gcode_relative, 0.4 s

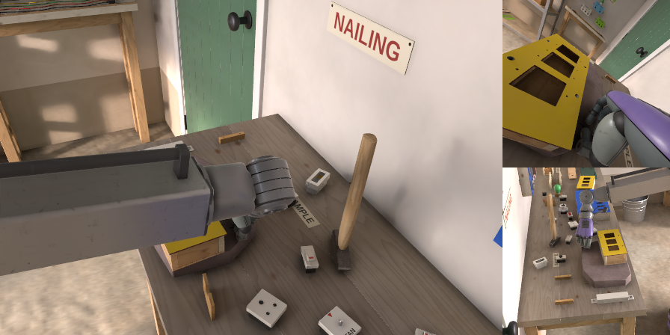R 800 103 34, 0 0 -100, 21 98 0, 0, tips 17 36 104, 19 59 104, 6 37 87, -8 31 78, -18 32 70. Base. Camera 569 -379 601, 37 70 -62, 90 -44 3

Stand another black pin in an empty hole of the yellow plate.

G91 G1 X0.6 Y-0.1 Z0.2
M100 (thumb) 1.0 11.0 -5.7
M100 (index) 2.2 -10.1 -6.4
M100 (middle) 0.0 -2.0 -4.1
M100 (ring) 0.0 -0.9 -3.6
M100 (little) 1.7 -1.2 -4.5
